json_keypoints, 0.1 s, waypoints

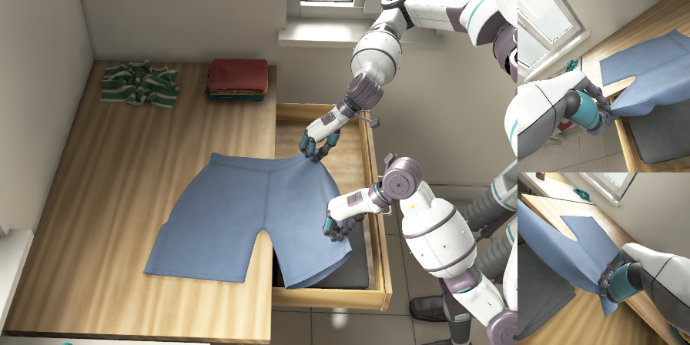R 544 -133 221, 9 2 -100, 96 27 9, 0, tips 20 53 151, 29 67 154, 6 68 153. L 509 208 294, 0 0 -100, -100 -7 0, 0, tips 24 -52 151, 34 -69 154, 6 -66 152. Base. Camera 752 1209 1618, -2 -67 -74, -100 1 1
{"right": {"points": [533.6, -135.9, 340.0, 534.2, -136.1, 219.6, 553.4, -130.6, 221.4], "thumb": [20.1, 53.3, 151.0], "index": [29.2, 67.2, 153.6], "middle": [5.8, 68.1, 153.1]}, "left": {"points": [509.6, 208.1, 413.6, 499.3, 207.7, 293.6, 519.2, 209.1, 293.6], "thumb": [24.0, -52.1, 151.1], "index": [33.6, -69.3, 154.2], "middle": [5.8, -66.3, 152.1]}, "base": [0.0, 0.0, 0.000]}

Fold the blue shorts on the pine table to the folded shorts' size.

{"right": {"points": [533.5, -135.1, 340.0, 533.8, -135.4, 219.6, 553.7, -129.8, 221.4], "thumb": [25.6, 78.7, 139.1], "index": [29.3, 48.8, 145.1], "middle": [6.5, 60.5, 149.8]}, "left": {"points": [509.0, 208.6, 413.9, 498.9, 207.6, 293.9, 519.4, 209.4, 293.9], "thumb": [24.8, -76.6, 139.8], "index": [29.5, -49.1, 145.2], "middle": [6.3, -60.5, 149.2]}, "base": [-0.8, 0.0, 0.000]}
